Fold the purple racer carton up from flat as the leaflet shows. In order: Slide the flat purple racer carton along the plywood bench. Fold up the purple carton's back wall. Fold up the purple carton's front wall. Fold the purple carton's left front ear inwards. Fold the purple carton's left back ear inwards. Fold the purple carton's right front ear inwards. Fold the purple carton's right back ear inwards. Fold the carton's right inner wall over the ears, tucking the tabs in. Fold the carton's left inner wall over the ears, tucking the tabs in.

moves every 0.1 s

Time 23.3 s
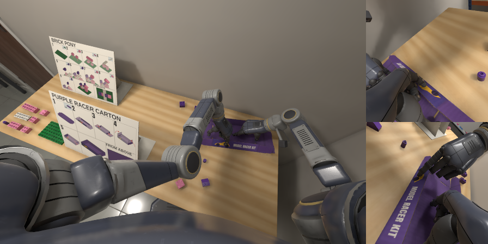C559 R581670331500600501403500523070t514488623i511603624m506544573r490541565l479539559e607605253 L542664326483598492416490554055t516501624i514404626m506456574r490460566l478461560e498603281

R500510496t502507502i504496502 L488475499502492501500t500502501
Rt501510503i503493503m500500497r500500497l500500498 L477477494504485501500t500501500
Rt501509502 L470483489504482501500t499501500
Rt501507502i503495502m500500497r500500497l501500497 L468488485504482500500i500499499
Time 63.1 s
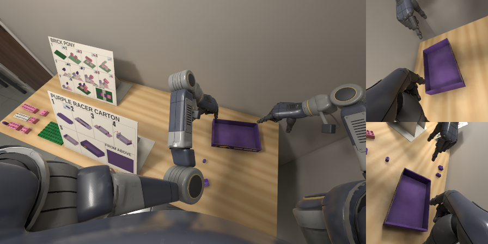C559 R596633327507600497410507543071t515488623i515605624m506544574r490540566l478539559e618591245 L523633337493600499402493482070t515512623i515399625m506457574r490460566l478461559e498608266

R499500499500500500500
hold
R499500499
L499500498
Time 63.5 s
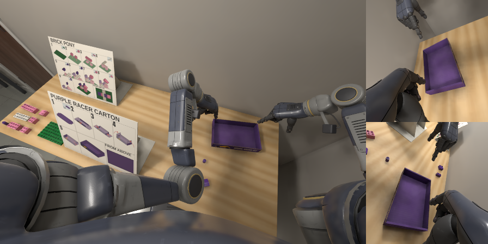C559 R596632326506600497410507544071t515488623i515605624m506544574r490540566l478539559e618591244 L523633337493600499402493482070t515512623i515399625m506457574r490460566l478461559e498608266

hold
hold
hold
hold
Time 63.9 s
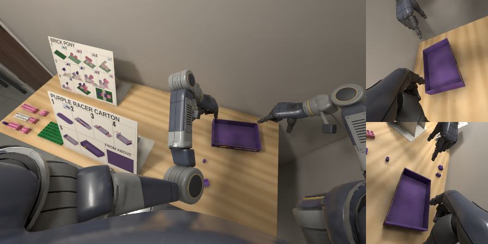C559 R596632326506600497410507543071t515488623i515605624m506544574r490540566l478539559e618591244 L523633337493600499402493482070t515512623i515399625m506457574r490460566l478461559e498608266

hold
hold
hold
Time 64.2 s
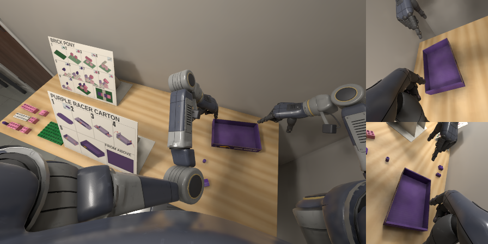C559 R596633326506600497410507543071t515488623i515605624m506544574r490540566l478539559e618591244 L523633337493600499402493482070t515512623i515399625m506457574r490460566l478461559e498608266

hold
hold
hold
hold
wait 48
done
